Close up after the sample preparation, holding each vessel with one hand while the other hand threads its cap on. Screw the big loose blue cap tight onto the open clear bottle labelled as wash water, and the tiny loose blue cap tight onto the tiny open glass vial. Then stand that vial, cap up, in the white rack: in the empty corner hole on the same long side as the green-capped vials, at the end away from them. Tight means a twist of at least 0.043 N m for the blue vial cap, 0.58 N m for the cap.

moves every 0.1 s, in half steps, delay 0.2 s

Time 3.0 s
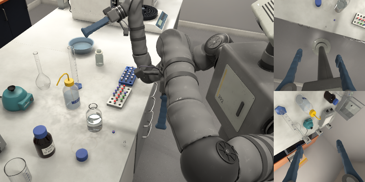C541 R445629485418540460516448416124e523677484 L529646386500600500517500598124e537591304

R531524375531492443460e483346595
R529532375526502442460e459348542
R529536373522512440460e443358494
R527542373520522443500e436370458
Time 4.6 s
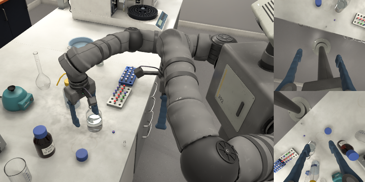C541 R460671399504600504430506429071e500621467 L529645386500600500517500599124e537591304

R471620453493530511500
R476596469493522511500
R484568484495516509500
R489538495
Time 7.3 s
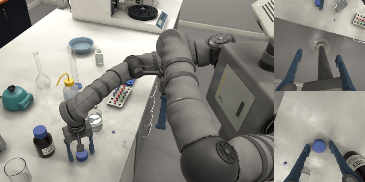C541 R454712386500600500411500454071e503647453 L529646386500600500517500599124e537591304

R500500500500500500490
R500500500500500500490
R500500500500500500490
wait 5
R500488500 L490508503505504503468
R500476502500494500500 L477518509507508509500
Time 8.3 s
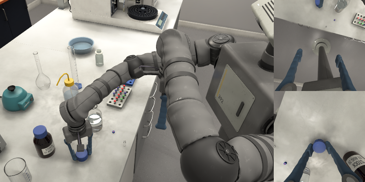C541 R454712386500600500411500454044e503647454 L529646386500600500517500599124e537591304

R501452504500480500500 L456534518516516516500
R501434510500460500500 L437548529521522523500
R502414514500432500500 L416564538529530532500
R505402520500408500500 L403574543531534538500
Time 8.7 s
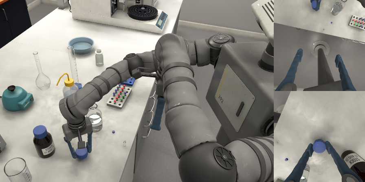C541 R455707386500600500415500448044e502645454 L525649388494600506523496597113e536593302

R505398524502388500500 L395580546534536544500
R505396525502378500500 L393580547533536548500
R506400527502372500500 L393580547531536552500e509624462
R507404533502370500500 L393580547530534555500
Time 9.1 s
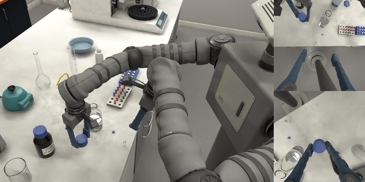C541 R455690389500600500454500411044e501639458 L508662396476594527544486589092e535607297

R508418545500368500500 L393580547528532555500
R510430557500368500500e500478544 L395578545526528555500e520614483
R512448575502368500500e503476566 L401574546523524551500e516594498
R516460587502370500500e507470584 L411570544518520544500
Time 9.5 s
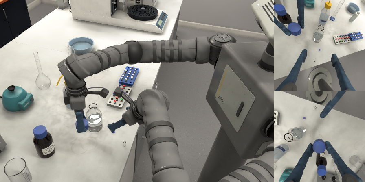C541 R456675395500600500530500405044e500633462 L490675404458577548565489575092e537628292

R519472596502370500500e515472595 L427562544513514533500
R519478598502372498500e519488592 L443552540507508523500
R519482594502380498500 L460538534
R515484583502394500500 L471526526
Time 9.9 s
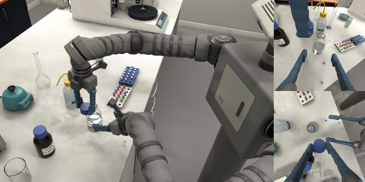C541 R459668410499600500588501453044e502629475 L475687411448561560574498567092e538642293

R511488563502420500500 L484514516
R508492543502444500500
R505496522502470498500
R501498510
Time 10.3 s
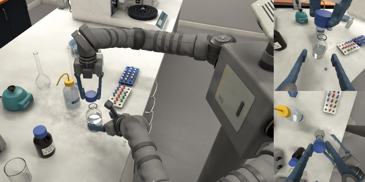C541 R462665424500600500599500510044e505631487 L471691416446558561575500566092e537648298

R500500502500496500500
hold
hold
R500500500 L495504505
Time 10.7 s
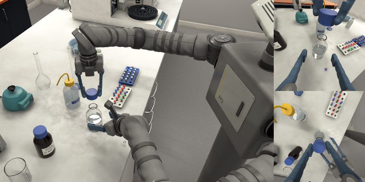C541 R462665426500600500598500520044e506631489 L471692416446558561575500566092e537648299

L489512512
L481522523
L472532530
L465538537
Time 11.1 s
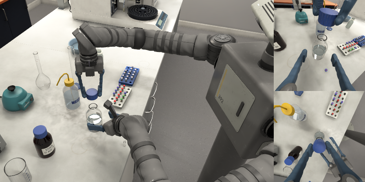C541 R462665426500600500598500520044e506632489 L469693417446558561575500566092e537648300

L463542541e483514553
L467538539e480500549
L470530532e484498543
L477520523e490500532
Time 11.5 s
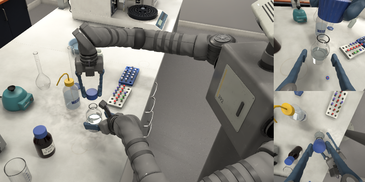C541 R462665426500600500598500520044e506631489 L464699423446558561575500566092e534651307

L486516516e495504521
Le497504510
L497504505
hold
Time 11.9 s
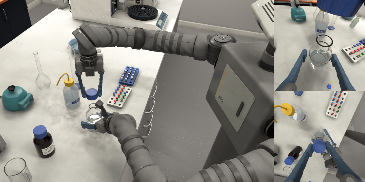C541 R462665426500600500598500520044e506631489 L460703427446558561575500566092e532651313

L500500500502500500460
L500500500502500500460
L500500498500500500460
hold
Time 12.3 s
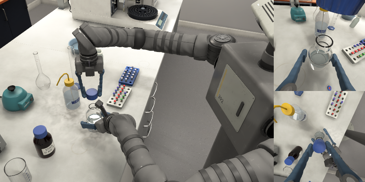C541 R462665426500600500598500520044e506632489 L460703428446558561575500566092e532651314

L500500500500500500460
L500500500500500500490
L500500500500500500490
L500500500500500500490
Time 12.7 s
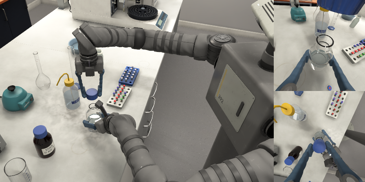C541 R462665426500600500598500520044e506632489 L460703428446557561575500566067e532652314

hold
hold
hold
hold
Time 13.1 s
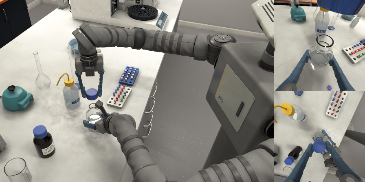C541 R462665426500600500598500520044e506632489 L460703428446557561575500566067e532652314

R500508500
R500516500
R500532498
R500544498
R502554498
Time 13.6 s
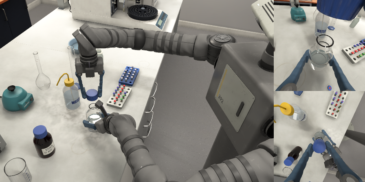C541 R462666426500600500598500520044e506632489 L460703428446557561575500566067e532652314

R500552498
R500546498
R500534498
R500524500
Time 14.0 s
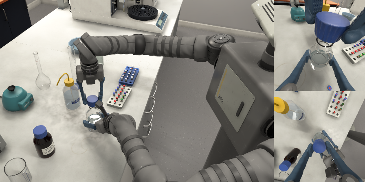C541 R462675425500600500598500520044e507639489 L460703428446557561575500566067e532652314

R500514500
hold
hold
hold
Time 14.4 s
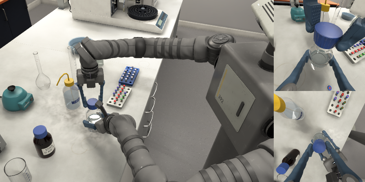C541 R462678425500600500598500520044e507643489 L460703428446557561575500566067e532652314

R498506500
R498504500
R500504498
R502504498
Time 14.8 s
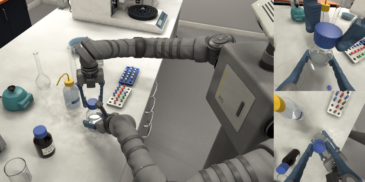C541 R462678425500600500598500520044e507643489 L460703428446557561575500566067e532652314

R504504499
R504504501
R501500506
R497498505
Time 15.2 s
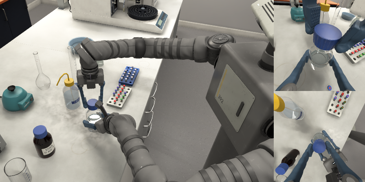C541 R462679425500600500598500520044e507643488 L460703428446558561575500566067e532652314

R494498503
R494498499
R497500496
R501500496
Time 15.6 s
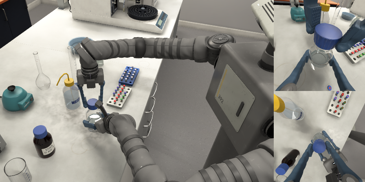C541 R462679425500600500598500520044e508643489 L460703428446558561575500566067e532651314

hold
R502500502
R500502502
R500504502
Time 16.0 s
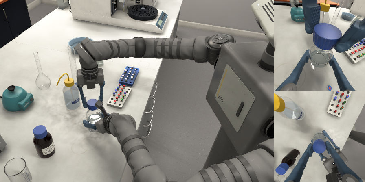C541 R462678425500600500598500520044e507643488 L460703428446557561575500566067e532652314

hold
hold
hold
R500506500
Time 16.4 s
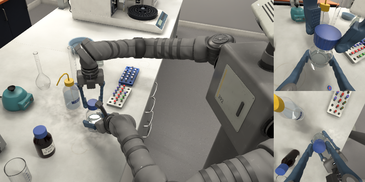C541 R462679425500600500598500520044e508644489 L460703428446557561575500566067e532652314

R500512500
R500518500
R500518500500504500500e503520495
R500512500500524500500e502510500
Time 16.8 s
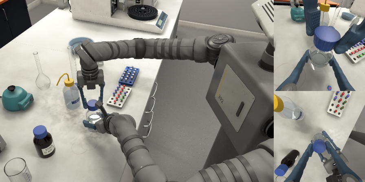C541 R462680425500600500598500520044e508644488 L460703428446557561575500566067e532652314

R500506500500552500500
R498504500500586500500
R498504502500612500500
R500504502498628500500
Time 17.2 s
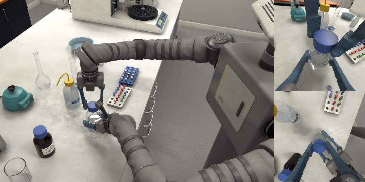C541 R462682425500600500600500508044e508646488 L460703428446557561575500566067e532652314

R500504502498634500500
R500504500498634500500e500466516
R500504500500634498500e500466512
R502504500500634498500e499466510
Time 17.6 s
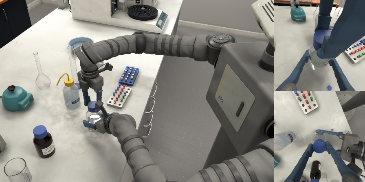C541 R462682425500600500575500433044e508639492 L460703428446557561575501566067e532652314

R502504500498634498500
R502504500498634500500
R502504500498634500500
R502504498498636500500
